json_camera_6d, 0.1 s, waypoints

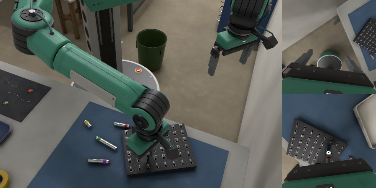R 17 173 761, -1 66 75, -70 53 -48, 20. L 263 -87 816, -1 66 75, -90 32 -30, 110. Camera 729, 1 -66 -75
{"right": {"position": [0.017, 0.173, 0.761], "rotation": [0.711, 0.533, -0.458, -0.703, 0.526, -0.479], "gripper": 0.020}, "left": {"position": [0.263, -0.087, 0.816], "rotation": [0.440, 0.679, -0.588, -0.898, 0.322, -0.300], "gripper": 0.110}}

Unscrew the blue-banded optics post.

{"right": {"position": [0.017, 0.173, 0.761], "rotation": [0.706, 0.540, -0.459, -0.708, 0.518, -0.480], "gripper": 0.020}, "left": {"position": [0.262, -0.087, 0.815], "rotation": [0.439, 0.678, -0.589, -0.898, 0.321, -0.300], "gripper": 0.110}}
